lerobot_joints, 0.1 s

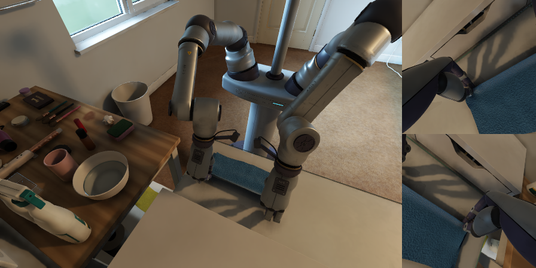R joints -13 65 60 150 -46 -155, 615 -10 767, -34 -2 -94, 94 7 -34, 0, tips 17 42 137, 23 56 138, 5 53 138, -12 53 134. L joints -5 49 101 -68 26 70, 598 195 767, -29 -2 -96, -95 -12 29, 3, tips 14 -49 135, 23 -58 139, 5 -78 138, -15 -82 133. Camera 924 191 1358, -56 -40 -73, -54 84 -5
{"right_j1.pos": -12.7, "right_j2.pos": 65.0, "right_j3.pos": 59.9, "right_j4.pos": 149.5, "right_j5.pos": -45.5, "right_j6.pos": -154.8, "right_grip.pos": 0, "right_thumb_x.pos": 16.9, "right_thumb_y.pos": 42.2, "right_thumb_z.pos": 136.8, "right_index_x.pos": 22.7, "right_index_y.pos": 55.5, "right_index_z.pos": 138.2, "right_middle_x.pos": 5.5, "right_middle_y.pos": 53.1, "right_middle_z.pos": 137.6, "right_ring_x.pos": -11.9, "right_ring_y.pos": 52.5, "right_ring_z.pos": 133.8, "left_j1.pos": -4.8, "left_j2.pos": 48.6, "left_j3.pos": 101.2, "left_j4.pos": -67.7, "left_j5.pos": 25.8, "left_j6.pos": 69.5, "left_grip.pos": 3, "left_thumb_x.pos": 13.6, "left_thumb_y.pos": -48.7, "left_thumb_z.pos": 135.1, "left_index_x.pos": 23.0, "left_index_y.pos": -58.4, "left_index_z.pos": 139.0, "left_middle_x.pos": 5.5, "left_middle_y.pos": -77.7, "left_middle_z.pos": 137.7, "left_ring_x.pos": -14.5, "left_ring_y.pos": -81.5, "left_ring_z.pos": 133.5}

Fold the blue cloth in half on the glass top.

{"right_j1.pos": -12.7, "right_j2.pos": 65.0, "right_j3.pos": 60.0, "right_j4.pos": 149.5, "right_j5.pos": -45.5, "right_j6.pos": -154.8, "right_grip.pos": 0, "right_thumb_x.pos": 19.7, "right_thumb_y.pos": 72.5, "right_thumb_z.pos": 123.2, "right_index_x.pos": 20.8, "right_index_y.pos": 35.3, "right_index_z.pos": 129.5, "right_middle_x.pos": 5.5, "right_middle_y.pos": 45.4, "right_middle_z.pos": 133.6, "right_ring_x.pos": -12.4, "right_ring_y.pos": 53.1, "right_ring_z.pos": 133.9, "left_j1.pos": -1.3, "left_j2.pos": 46.4, "left_j3.pos": 109.0, "left_j4.pos": -97.6, "left_j5.pos": 22.5, "left_j6.pos": 96.3, "left_grip.pos": 0, "left_thumb_x.pos": 20.3, "left_thumb_y.pos": -74.1, "left_thumb_z.pos": 123.0, "left_index_x.pos": 20.7, "left_index_y.pos": -36.2, "left_index_z.pos": 129.1, "left_middle_x.pos": 5.5, "left_middle_y.pos": -77.3, "left_middle_z.pos": 137.8, "left_ring_x.pos": -14.8, "left_ring_y.pos": -81.5, "left_ring_z.pos": 133.5}
